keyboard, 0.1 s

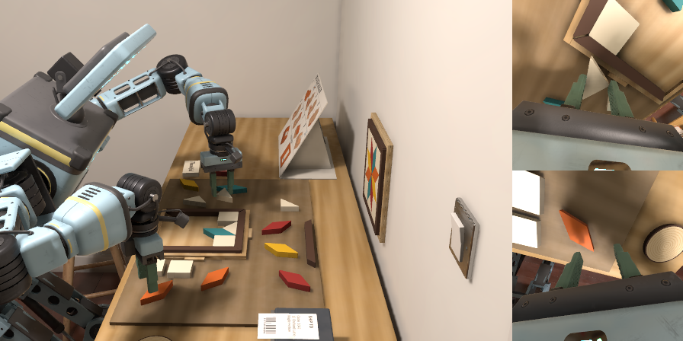R -240 701 1062, 0 100 0, 49 0 -87, 52. L -104 706 1525, 0 100 0, -94 0 -34, 37. Base. Camera 1600, 0 39 92, 100 1 0

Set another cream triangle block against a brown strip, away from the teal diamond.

L> a5 s6 q7 x8
